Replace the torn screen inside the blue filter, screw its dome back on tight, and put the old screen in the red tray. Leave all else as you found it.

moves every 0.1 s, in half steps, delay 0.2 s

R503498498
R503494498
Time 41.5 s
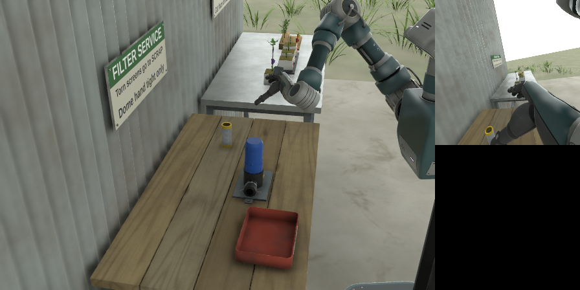C529 R532651613433553552540466585096t515488623i521606624m504606625r487607622l472604602e591593622

R502484499e498488501
R502472499e497472500
R502460496e497462500
R502450496e501458502
R503446498e504456502
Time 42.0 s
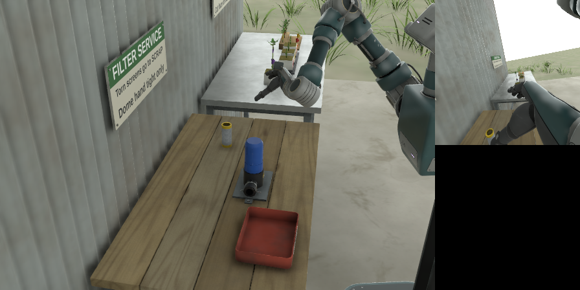C529 R532648613433553552540466585096t515488623i521606624m504606625r487607622l472604602e592590622

R503452498e501458502
R502458499e498460501
R502460499e497460500
R503458498e497460500
R502456496e500458500
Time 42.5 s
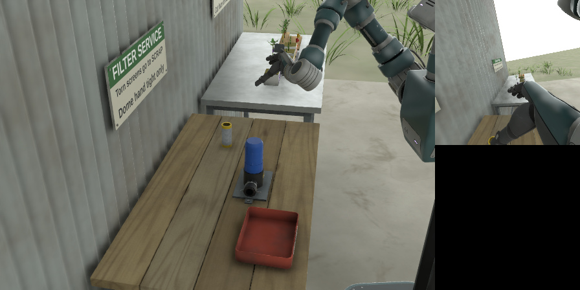C529 R532634613433553552540466585096t515488623i521606624m504606625r487607622l472604602e592578623

R503460498e497460500
R503458498e498460501
R502458499e498460501
R502462499e496462501
R503474498e492470499
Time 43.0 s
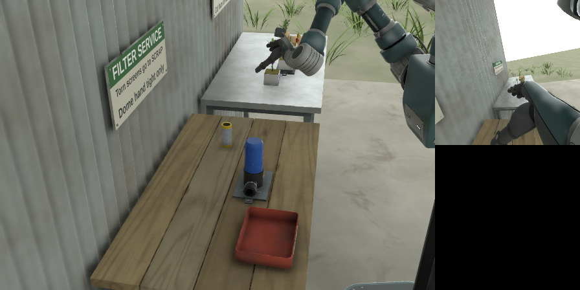C529 R532622613433553552540466585096t515488623i521606624m504606625r487607622l472604602e592567623

Re493486497
R502498496
hold
hold
hold
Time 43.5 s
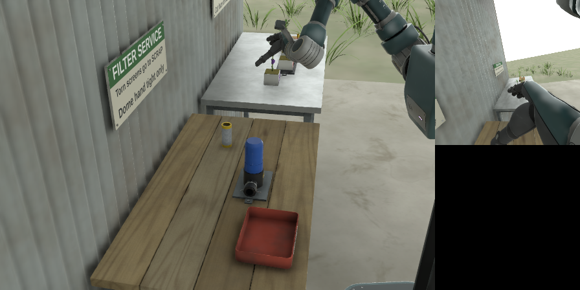C529 R532618613433553552540466585096t515488623i521606624m504606625r487607622l472604602e591560622

hold
Rr500499500
Ri501500500m501500500r500482501l500495503
Ri502500500r501452490l503467506
Ri502500500m502500500r502438461l507440489
Rr502458450l507444460
Rr501484463l502472455
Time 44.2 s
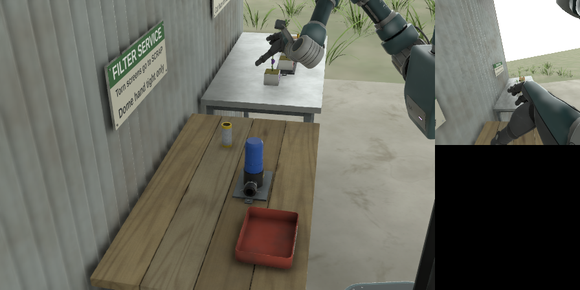C529 R532618613433553552540466585096t515488623i523605624m505606625r488569617l474581609e591560622

Rr501498482l500497472
hold
Rr500500495l501500496
R502502499498500501500
R499510496491502504500
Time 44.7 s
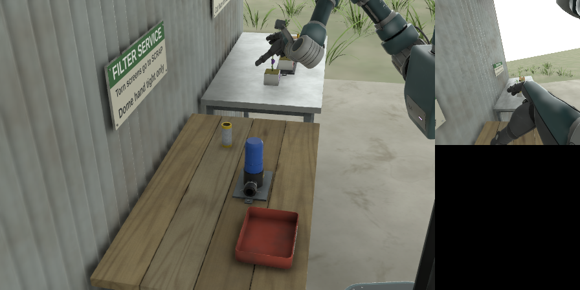C529 R532618613433553552540466585096t515488623i523606624m506606625r490540568l478540562e591560622

R497522492481506508500
R493534490469510512500e488516514
R492548489460514516500e487520519
R493558483449520518500e481528525
R494566477442528521500e479534532
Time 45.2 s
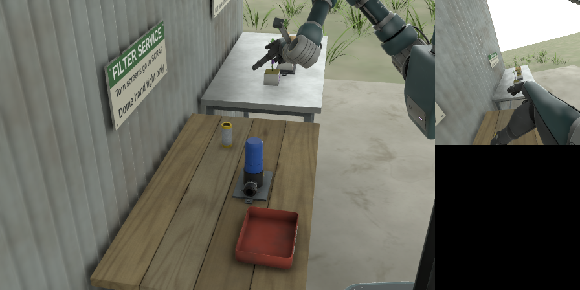C529 R530624612432557546546485587096t515488623i523606624m506606625r490540566l479539560e590563624

R496570473436538523500e478540535
R499574467431548524500e479544537
R501572460427558522500
R503568456425570518500
R503562452427580514500
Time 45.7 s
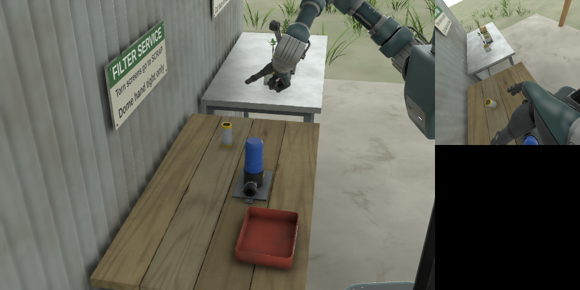C529 R528642606432564534567537564096t515488623i523606624m506606625r490540566l479539560e584572632

R502554447430586508500
R501542446432590501500
R497530446436594496500
R492520450441592490500e496556539
R488510455447588484500e498558538
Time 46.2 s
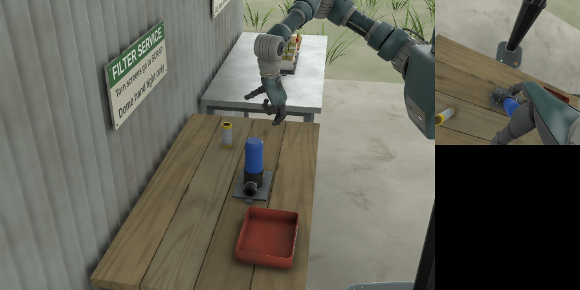C529 R528660591453582533571557459096t515488623i523606624m506606625r490540566l479539560e580586642

R484500463452582480500
R481494469458572478500
R481490477463562479500
R481490484470550482500e505532521
R485492489478538486500e504528517
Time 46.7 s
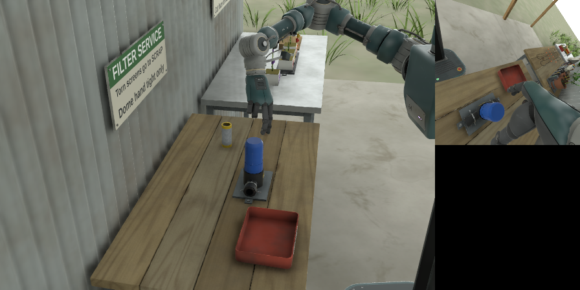C529 R525662580489598514520516403096t515488623i523606624m506606625r490540566l479539560e580598651

R490494492486524490500
R497496495494512495500
hold
hold
hold
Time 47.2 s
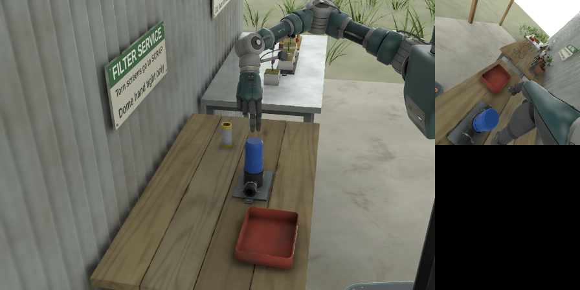C529 R522660578501600500495500400096t515488623i523606624m506606625r490540566l479539560e581603654

hold
R503498498
R505498497
hold
R503498498
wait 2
R502530499t500505501i500492501m500495500
R503564500t500510501i500486501m500489500
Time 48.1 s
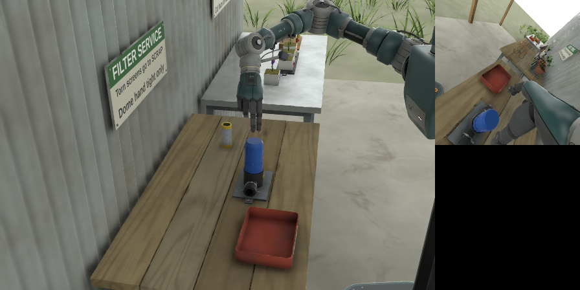C529 R522660578500600500496500400096t515488623i523606624m506606625r490540566l479539560e581603654

R502592503498500501500t500511501i500486500m500488500
R502600503t500513500i501489500m500488500
R501580502t500512500i501488500m500488500
R502548499t500512500i500487500m500488500
R503520498t500513500i500488500m500488500
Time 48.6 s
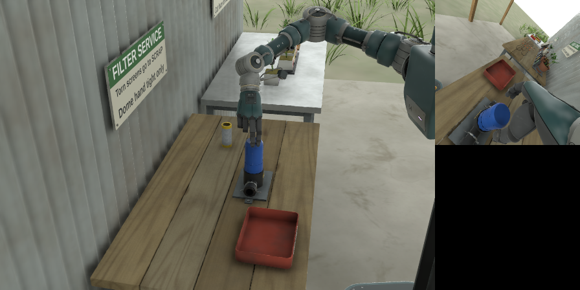C529 R522675579500600500496500400079t515499624i523590625m506595625r490540566l479539560e580611655

Rt500511500i500494500m500488500
Rt500505500i500497500m500498500
Rt501520497i499490498m500493498r500501498l500500498
Rt503535492i498483496m500486495r500500497l501500497
Rt503539489i498480495m500483494r500500497
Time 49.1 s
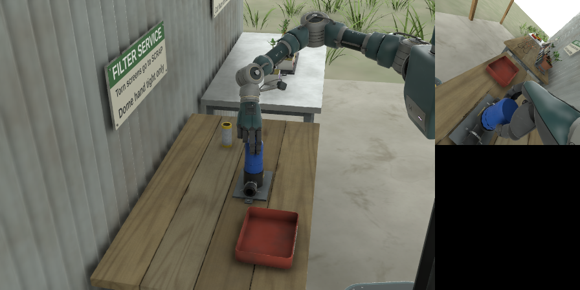C529 R522685579500600499496499400051t515512625i524577626m506579626r490540566l479539560e579614654

Rt504541488i497477495m500480494r500500497l501501497
R503498498501492502500r500500497
R503498498500484500500r500500497l500500498
R503500498500476500500r500500497l500500498
R503500498500468500500
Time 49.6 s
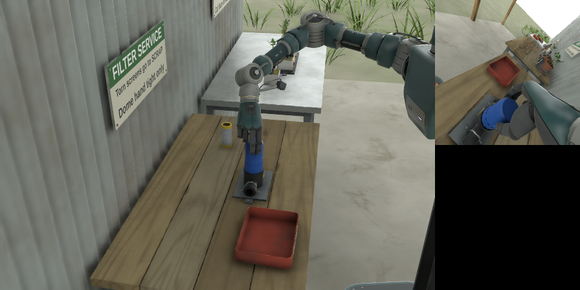C529 R522685579500600500498500400048t516514625i524577625m506578625r490540562l479540556e579614654

R504498499500458500500t499540487r500501497l500501498
R504500499500450500500
R504500499500436500500t494540487i499476494m500483494l500501498
R504498502500422500500
R501500502500410500500t494540487r500501499l500501499
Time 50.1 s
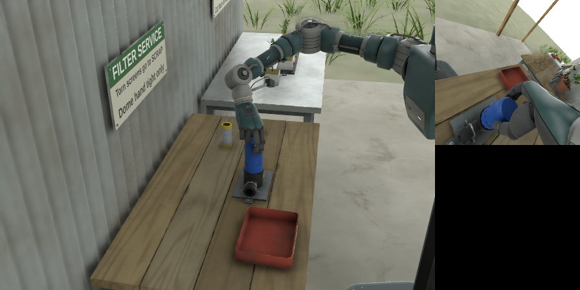C529 R522685579500600500529500404048t522514624i522577626m505577625r490540558l478540553e574618649

R500500500501402502500
R499500498501396502500e464498400
R499500498501392502500t503539488m501480494r500502499
R498500497501392502500
R498500497501392502500e487486429
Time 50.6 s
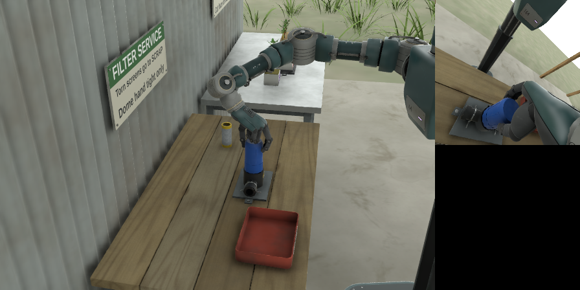C529 R522684580500600500595500468048t512514624i524576625m505579625r490542556l478542551e564620628

R498500497501392502500e494468443
R498500497501392502500
R498500497500392503500
R499500496500392503500
R499500496500392503500t505540488
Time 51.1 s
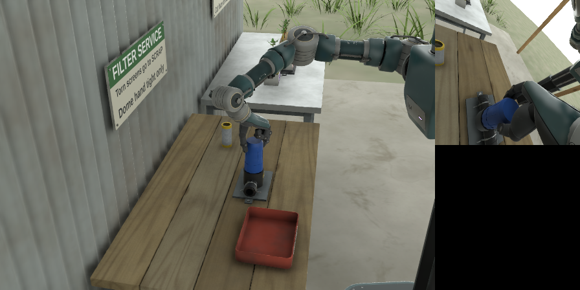C529 R521684580500600500577500563048t513514624i525576625m506579625r490543556l478542551e561615612

R499500496498392501500
R499500496498392501500e513458532
R500500497498392501500e516466547
R500500497498392501500
R500500497498394501500
